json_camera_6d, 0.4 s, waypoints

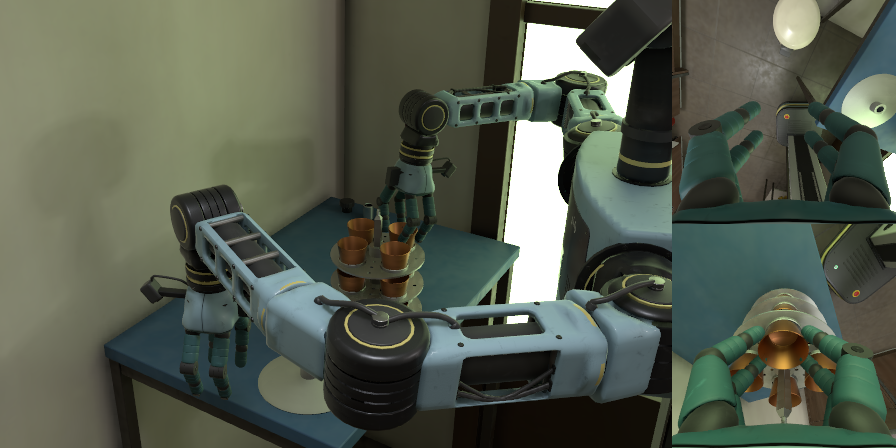R 121 11 1427, -13 92 38, 51 39 -77, 37, tips 19 -27 130, 19 26 131, -19 25 131, -19 -27 131. L -150 189 1014, 0 90 45, 19 -44 88, 49, tips 19 33 131, 19 -32 131, -19 -32 131, -19 32 131. Base. Camera 825, 0 -89 -45
{"right": {"position": [0.121, 0.011, 1.427], "rotation": [0.853, -0.096, 0.514, 0.507, 0.390, -0.769], "gripper": 0.037, "thumb": [0.019, -0.027, 0.130], "index": [0.019, 0.026, 0.131], "middle": [-0.019, 0.025, 0.131], "ring": [-0.019, -0.027, 0.131]}, "left": {"position": [-0.150, 0.189, 1.014], "rotation": [-0.982, -0.084, 0.172, 0.191, -0.437, 0.879], "gripper": 0.049, "thumb": [0.019, 0.033, 0.131], "index": [0.019, -0.032, 0.131], "middle": [-0.019, -0.032, 0.131], "ring": [-0.019, 0.032, 0.131]}, "base": [0.000, 0.000, 0.000]}

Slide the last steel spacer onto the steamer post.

{"right": {"position": [0.119, -0.033, 1.441], "rotation": [0.821, -0.194, 0.537, 0.568, 0.371, -0.735], "gripper": 0.050, "thumb": [0.019, -0.033, 0.131], "index": [0.019, 0.033, 0.131], "middle": [-0.019, 0.033, 0.131], "ring": [-0.019, -0.033, 0.131]}, "left": {"position": [-0.151, 0.190, 1.014], "rotation": [-0.982, -0.085, 0.171, 0.191, -0.438, 0.878], "gripper": 0.049, "thumb": [0.019, 0.032, 0.131], "index": [0.019, -0.033, 0.131], "middle": [-0.019, -0.033, 0.131], "ring": [-0.019, 0.033, 0.131]}, "base": [0.000, 0.000, 0.000]}
